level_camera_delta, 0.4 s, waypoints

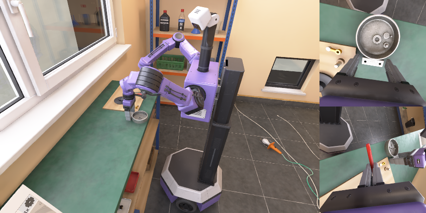R -89 635 1095, 5 73 -68, -28 -64 -71, 8. L -167 684 904, 0 100 0, -17 0 -98, 74. Base. Camera 1528, 1 57 82, 100 -2 0

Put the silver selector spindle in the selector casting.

R439512613560493506492 L468447511493500461500 B500500500
